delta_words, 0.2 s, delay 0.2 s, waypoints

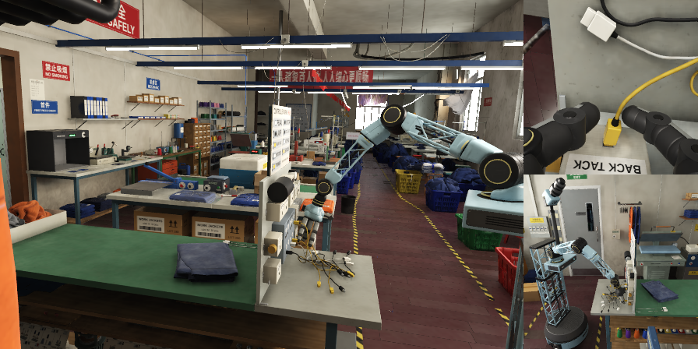R 238 603 1851, -31 95 4, -14 0 -99, 21, tips 0 -23 176, 30 119 162, 0 21 178, -30 120 161. Base. Camera 702, 0 15 99, 100 -3 0

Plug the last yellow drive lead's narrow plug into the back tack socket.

R right 0 close 8t500505500i500506495m500496500r500505496
